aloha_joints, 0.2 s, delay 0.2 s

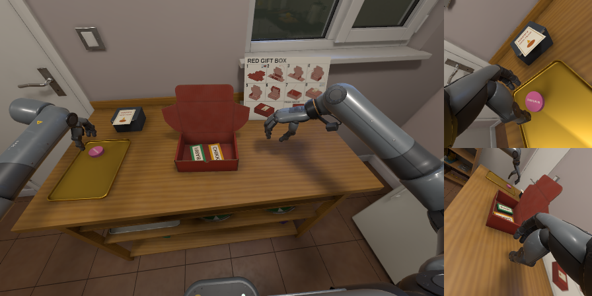R joints 26 63 -14 107 99 -70 -37, 564 -236 984, 6 16 -99, 39 91 17, 30, tips 17 24 124, 26 70 125, 6 70 124, -15 71 121. L joints 29 59 -17 80 48 -66 11, 651 509 931, -6 14 -99, -100 -7 5, 67, tips 17 -5 124, 27 -88 125, 6 -89 125, -16 -88 121. Torso joints 649. Base. Head -4 47. Camera 130 -6 1404, 68 -5 -73, -7 -100 0
[0.504, 1.038, -0.288, 1.398, 0.846, -1.156, 0.198, 0.70, 0.017, -0.005, 0.124, 0.027, -0.088, 0.125, 0.006, -0.089, 0.125, -0.016, -0.088, 0.121, 0.455, 1.105, -0.248, 1.862, 1.731, -1.218, -0.647, 0.31, 0.017, 0.024, 0.124, 0.026, 0.070, 0.125, 0.006, 0.070, 0.124, -0.015, 0.071, 0.121, 0.649, 0.000, 0.000, 0.000, -0.071, 0.821]

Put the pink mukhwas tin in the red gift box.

[0.462, 0.981, -0.321, 1.342, 0.796, -1.055, 0.196, 0.70, 0.017, -0.005, 0.124, 0.027, -0.089, 0.125, 0.006, -0.089, 0.125, -0.016, -0.087, 0.121, 0.455, 1.105, -0.248, 1.863, 1.731, -1.218, -0.647, 0.31, 0.017, 0.024, 0.124, 0.026, 0.070, 0.125, 0.006, 0.071, 0.124, -0.015, 0.070, 0.121, 0.649, 0.000, 0.000, 0.000, -0.072, 0.821]
